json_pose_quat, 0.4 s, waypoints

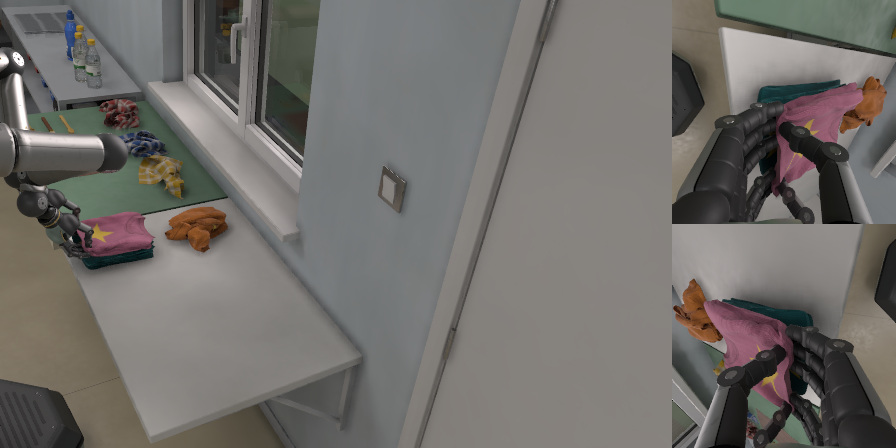R 378 19 840, 55 5 -83, -83 4 -55, 4, tips 0 -6 143, 23 11 147, 0 16 149, -23 12 147. L 386 138 840, 54 -11 -83, 83 -4 55, 1, tips 0 3 142, 23 -10 147, 0 -15 148, -23 -11 147. Base. Camera -96 -1586 2049, 56 62 -55, 79 -60 12
{"right": {"position": [0.378, 0.019, 0.840], "rotation": [0.226, -0.668, 0.685, -0.182], "gripper": 0.004, "thumb": [0.000, -0.006, 0.143], "index": [0.023, 0.011, 0.147], "middle": [0.000, 0.016, 0.149], "ring": [-0.023, 0.012, 0.147]}, "left": {"position": [0.386, 0.138, 0.840], "rotation": [0.237, 0.702, 0.650, 0.168], "gripper": 0.001, "thumb": [0.000, 0.003, 0.142], "index": [0.023, -0.010, 0.147], "middle": [0.000, -0.015, 0.148], "ring": [-0.023, -0.011, 0.147]}, "base": [0.000, 0.000, 0.000]}

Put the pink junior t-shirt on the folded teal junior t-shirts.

{"right": {"position": [0.370, 0.018, 0.831], "rotation": [0.227, -0.668, 0.684, -0.185], "gripper": 0.000, "thumb": [0.000, 0.000, 0.139], "index": [0.023, 0.009, 0.147], "middle": [0.000, 0.010, 0.147], "ring": [-0.023, 0.010, 0.147]}, "left": {"position": [0.379, 0.138, 0.831], "rotation": [0.241, 0.701, 0.649, 0.170], "gripper": 0.000, "thumb": [0.000, -0.001, 0.139], "middle": [0.000, -0.010, 0.146], "ring": [-0.023, -0.010, 0.147]}}
